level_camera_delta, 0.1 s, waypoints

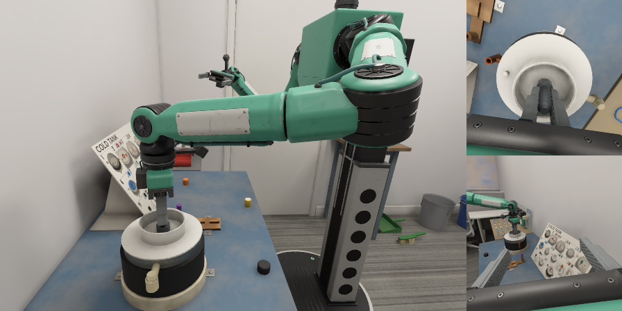R -94 39 1160, -41 8 -91, -90 -21 38, 110. L -144 308 469, 0 100 0, 30 0 -95, 17. Base. Camera 471, 1 32 95, 100 -4 0

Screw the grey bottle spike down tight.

R499500501500500500500 L499499501501499501497
